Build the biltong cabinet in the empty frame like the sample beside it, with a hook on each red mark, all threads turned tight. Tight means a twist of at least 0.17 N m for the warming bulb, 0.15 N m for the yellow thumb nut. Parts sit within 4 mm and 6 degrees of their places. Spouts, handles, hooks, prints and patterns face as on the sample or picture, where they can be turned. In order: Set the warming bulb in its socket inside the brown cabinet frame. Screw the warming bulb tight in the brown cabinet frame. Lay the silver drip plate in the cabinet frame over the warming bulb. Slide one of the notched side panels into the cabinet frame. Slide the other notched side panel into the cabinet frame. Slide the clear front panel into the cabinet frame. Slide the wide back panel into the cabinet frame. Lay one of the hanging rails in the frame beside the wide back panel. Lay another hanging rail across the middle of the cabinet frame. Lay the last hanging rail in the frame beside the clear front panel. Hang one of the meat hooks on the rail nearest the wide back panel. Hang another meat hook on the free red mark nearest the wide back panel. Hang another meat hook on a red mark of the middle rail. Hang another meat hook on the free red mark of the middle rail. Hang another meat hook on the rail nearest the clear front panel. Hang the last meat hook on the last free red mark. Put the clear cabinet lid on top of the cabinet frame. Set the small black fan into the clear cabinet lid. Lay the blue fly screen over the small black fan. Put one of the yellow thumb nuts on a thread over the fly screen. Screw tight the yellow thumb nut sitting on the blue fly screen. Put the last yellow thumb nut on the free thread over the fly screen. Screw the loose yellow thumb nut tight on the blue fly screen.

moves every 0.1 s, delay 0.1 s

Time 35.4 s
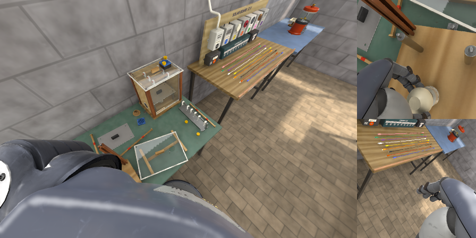C556 R619538306500600500536500593096t515488623i521606624m504606625r487607622l472604602e616503204 L402681259500592462501462408035t515482624i524432626m506431625r490457556l478458551e419587189 E521556

L500500500499518500500e493500502
L501500499500529499500e491500503
L502500499500540499500e488500505
L502500498500546500500e486499506
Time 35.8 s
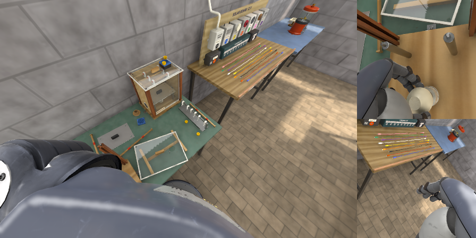C556 R619537306500600500536500593096t515488623i521606624m504606625r487607622l472604602e616503204 L403681259487592464468462413035t515481624i524431626m506431625r490457556l478458551e417587190 E521556

L502500498500547500500e485500507
L501500498499547500500e485500507
L501500497500547500500e487500507
L500500497500547500500e487500507
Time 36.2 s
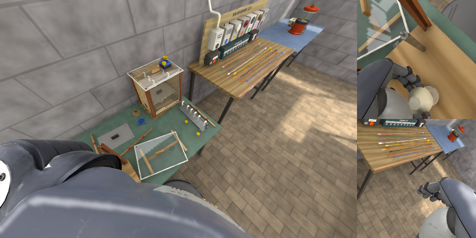C556 R619537306500600500536500593096t515488623i521606624m504606625r487607622l472604602e616503204 L403681258467592480421461453035t515481624i524431626m506431625r490457556l478458551e411587193 E521556

L500500497500547500500e488500507
L499500497500548500500e489500507
L499500497500548500500e491500506
L498500497500547500500e493501505
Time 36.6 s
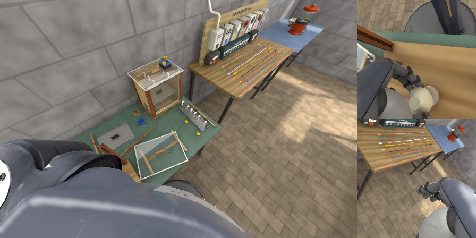C556 R619537306500600500536500593096t515488623i521606624m504606625r487607622l472604602e616503204 L403681258462592507409461515035t515481624i524431626m506431625r490457556l478458551e407587195 E521556

L497500498500547500500e495501504
L497500498500547501500e497501502
L497500499500547501500e500501501
L497500499500547500500e502501499
